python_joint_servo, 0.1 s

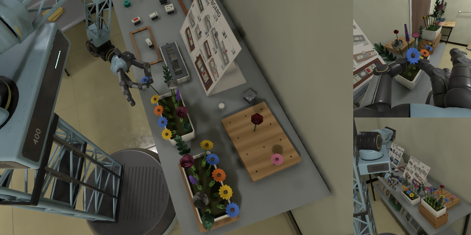R joints -68 94 21 95 107 -98 108, 279 332 191, 77 -61 -18, -63 -77 -6, 0, tips 0 -13 175, 30 100 174, 0 10 178, -30 100 174. Torso joints 886. Camera 568 -251 1094, -16 42 -90, 99 4 -16
arm.servo_j([-1.188, 1.641, 0.368, 1.659, 1.859, -1.704, 1.886])
arm.gripper.move(0.000)
arm.move_thumb(0.000, -0.013, 0.175)
arm.move_index(0.030, 0.100, 0.174)
arm.move_middle(0.000, 0.010, 0.178)
arm.move_ring(-0.030, 0.100, 0.174)
torso.move(0.886)

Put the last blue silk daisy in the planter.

arm.servo_j([-1.195, 1.667, 0.360, 1.638, 1.845, -1.692, 1.892])
arm.move_thumb(0.000, -0.010, 0.174)
arm.move_middle(0.000, 0.005, 0.175)
